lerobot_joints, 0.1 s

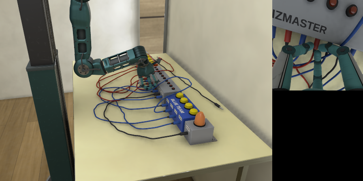R joints 7 -10 118 42 -88 95, 392 42 828, 29 1 -96, -19 -98 -6, 10, tips 0 -19 153, 10 6 149, -8 5 149. Torso joints 704. Base. Camera 60 -1118 1417, 19 87 -45, 98 -21 -1
{"j1.pos": 7.2, "j2.pos": -10.3, "j3.pos": 118.4, "j4.pos": 42.3, "j5.pos": -88.2, "j6.pos": 94.7, "grip.pos": 7, "thumb_x.pos": 0.0, "thumb_y.pos": -19.1, "thumb_z.pos": 152.7, "index_x.pos": 9.5, "index_y.pos": 5.5, "index_z.pos": 149.3, "middle_x.pos": -8.5, "middle_y.pos": 4.9, "middle_z.pos": 148.9, "t1.pos": 703.9, "forward.pos": 0.0, "left.pos": 0.0, "turn_left.pos": 0.0}

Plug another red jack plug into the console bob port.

{"j1.pos": 6.7, "j2.pos": -10.9, "j3.pos": 120.3, "j4.pos": 41.5, "j5.pos": -89.1, "j6.pos": 95.9, "grip.pos": 22, "thumb_x.pos": 0.0, "thumb_y.pos": -21.6, "thumb_z.pos": 152.2, "index_x.pos": 23.5, "index_y.pos": 13.5, "index_z.pos": 153.3, "middle_x.pos": -22.5, "middle_y.pos": 12.9, "middle_z.pos": 153.0, "t1.pos": 703.9, "forward.pos": 0.0, "left.pos": 0.0, "turn_left.pos": 0.0}
